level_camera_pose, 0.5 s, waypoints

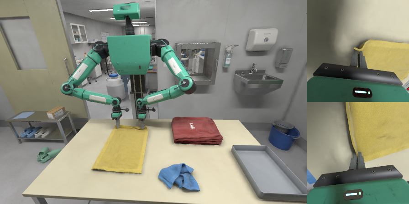R -314 652 959, -1 97 -24, -7 -24 -97, 3. L -108 654 936, -2 97 -25, -8 -25 -97, 4. Base. Camera 679, -2 42 91, 100 4 0
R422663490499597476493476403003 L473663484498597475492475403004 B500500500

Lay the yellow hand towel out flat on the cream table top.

R422663490499597476493476403001 L473664484498597476492476403002
